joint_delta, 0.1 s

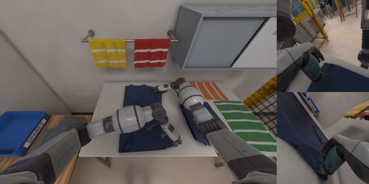R joints 47 22 -23 52 88 -68 -105, 815 -197 32, 37 27 -89, 0 96 29, 54, tips 21 21 153, 30 95 154, 6 96 154. L joints 48 17 -74 105 71 -72 -49, 342 -198 63, -2 -2 -100, 57 82 -3, 55, tips 21 -20 153, 30 -95 154, 6 -96 154. Torso joints 563. Base. Head 0 46. Camera 115 0 764, 69 0 -72, 0 -100 0

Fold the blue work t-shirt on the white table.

R501499500496501500497502t501499500m499500500 L501500501500500499500500t500500500 B500500500
